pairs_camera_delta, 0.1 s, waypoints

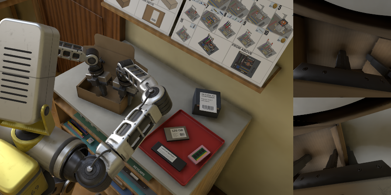R -98 16 1231, -6 68 73, 90 35 -25, 28. L -205 -22 1265, 16 75 65, 89 17 -42, 0. Base. Camera 929, 7 -69 -72

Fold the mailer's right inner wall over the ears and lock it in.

R: position x=+8 y=+0 z=-4 rotation rx=-0.3 ry=-0.4 rz=-0.1 grip=-4 | L: position x=+0 y=+11 z=+10 rotation rx=-0.3 ry=-0.1 rz=+0.3 | base forward=+0 left=+0 turn_left=+0.0
